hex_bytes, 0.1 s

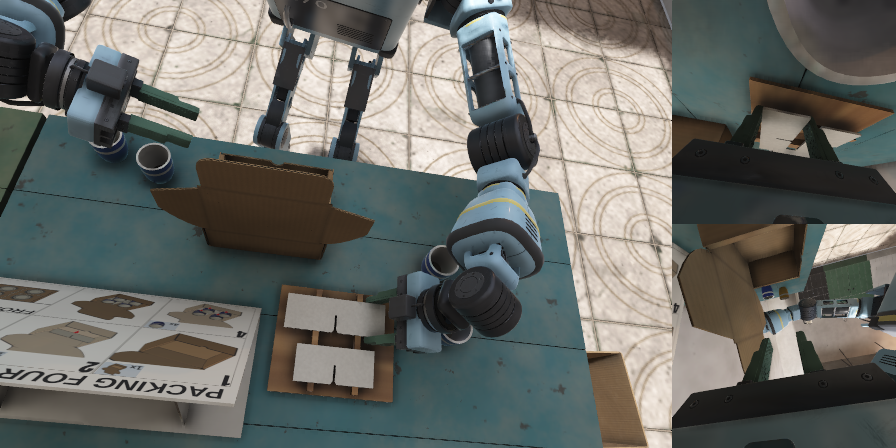R -128 467 345, 94 34 -7, 7 0 100, 34. L 171 674 138, -50 87 4, -8 0 -100, 56. Base. Camera 697, 14 90 41, 99 -16 0

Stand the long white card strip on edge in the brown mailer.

800800800800800800B017F38017EA80080080086F800800800
